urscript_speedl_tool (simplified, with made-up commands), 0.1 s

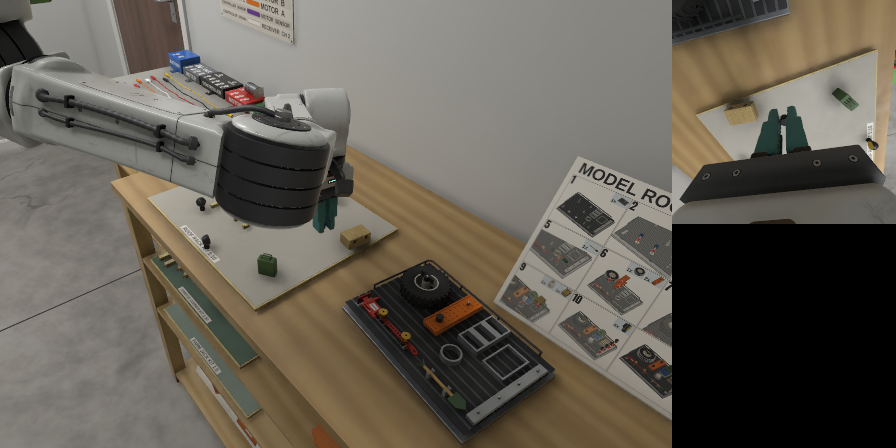R -6 542 720, 0 100 0, -85 0 -53, 12. Base. Camera 649, 2 60 80, 100 -3 0

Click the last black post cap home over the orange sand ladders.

speedl(in_tool([0.274, -0.141, -0.001, 0.00, 0.00, 0.00]), a=5)
rq_move(239)
set_base([0.000, 0.000, 0.00])
